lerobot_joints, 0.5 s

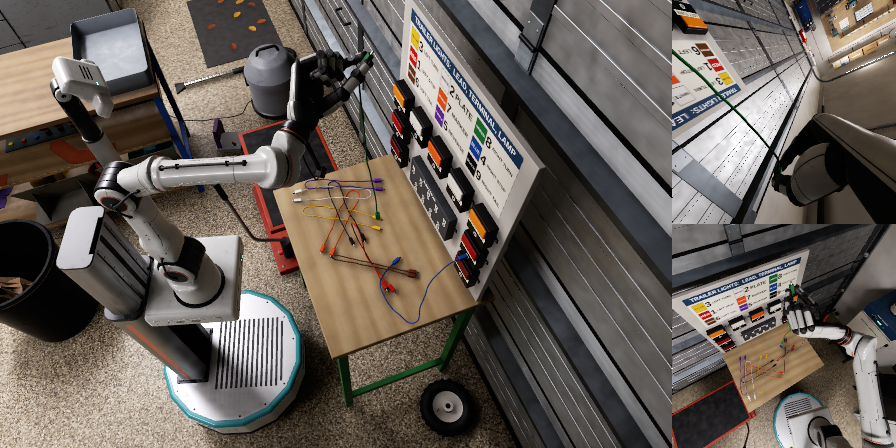R joints 10 -11 90 -53 -76 9, 612 135 864, 87 27 42, -29 96 -1, 0, tips 21 52 176, 23 81 178, 10 64 89, -14 61 79, -31 60 73. Torso joints 578. Base. Camera 557 -707 1564, -2 53 -85, 100 -5 -5
{"j1.pos": 10.1, "j2.pos": -11.2, "j3.pos": 89.9, "j4.pos": -52.5, "j5.pos": -76.1, "j6.pos": 8.8, "grip.pos": 0, "thumb_x.pos": 21.5, "thumb_y.pos": 52.3, "thumb_z.pos": 176.2, "index_x.pos": 23.2, "index_y.pos": 80.5, "index_z.pos": 177.8, "middle_x.pos": 9.6, "middle_y.pos": 63.6, "middle_z.pos": 88.9, "ring_x.pos": -14.2, "ring_y.pos": 60.8, "ring_z.pos": 79.3, "little_x.pos": -31.1, "little_y.pos": 59.5, "little_z.pos": 72.5, "t1.pos": 578.1, "forward.pos": 0.0, "left.pos": 0.0, "turn_left.pos": 0.0}

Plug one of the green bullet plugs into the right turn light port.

{"j1.pos": 13.0, "j2.pos": -11.2, "j3.pos": 83.7, "j4.pos": -54.3, "j5.pos": -77.3, "j6.pos": 16.5, "grip.pos": 0, "thumb_x.pos": 25.5, "thumb_y.pos": 72.3, "thumb_z.pos": 169.2, "index_x.pos": 26.1, "index_y.pos": 61.5, "index_z.pos": 170.5, "middle_x.pos": 9.5, "middle_y.pos": 63.6, "middle_z.pos": 88.9, "ring_x.pos": -14.8, "ring_y.pos": 60.7, "ring_z.pos": 79.5, "little_x.pos": -30.3, "little_y.pos": 59.1, "little_z.pos": 73.0, "t1.pos": 578.1, "forward.pos": 0.0, "left.pos": 0.0, "turn_left.pos": 0.0}
